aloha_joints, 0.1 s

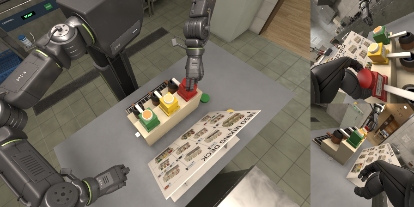R joints 81 83 -89 82 127 -72 -79, 448 -450 200, 0 0 -100, 34 94 0, 22, tips 13 22 104, 20 57 105, 6 56 105, -9 34 55, -18 33 50. L joints 124 22 -132 115 84 -22 39, 458 -10 240, 0 2 -100, -53 85 1, 46, tips 12 -10 104, 20 -69 105, 5 -69 105, -8 -34 51, -18 -33 45. Torso joints 750. Base. Camera 607 -358 750, -35 33 -88, 80 60 -10
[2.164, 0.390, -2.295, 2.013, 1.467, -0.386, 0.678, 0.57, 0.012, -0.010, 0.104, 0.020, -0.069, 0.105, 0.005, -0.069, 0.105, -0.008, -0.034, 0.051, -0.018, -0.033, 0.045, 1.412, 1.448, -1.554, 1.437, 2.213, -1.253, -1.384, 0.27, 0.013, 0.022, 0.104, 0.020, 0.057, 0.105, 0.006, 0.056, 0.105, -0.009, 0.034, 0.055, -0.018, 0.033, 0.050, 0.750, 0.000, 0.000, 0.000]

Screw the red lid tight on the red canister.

[1.894, 0.530, -2.002, 1.866, 1.951, -0.616, -0.294, 0.39, 0.013, -0.034, 0.099, 0.019, -0.055, 0.103, 0.005, -0.055, 0.102, -0.008, -0.034, 0.049, -0.018, -0.033, 0.044, 1.415, 1.448, -1.552, 1.438, 2.211, -1.256, -1.380, 0.27, 0.013, 0.022, 0.104, 0.020, 0.057, 0.105, 0.006, 0.056, 0.105, -0.009, 0.034, 0.055, -0.018, 0.033, 0.049, 0.749, 0.000, 0.000, 0.000]
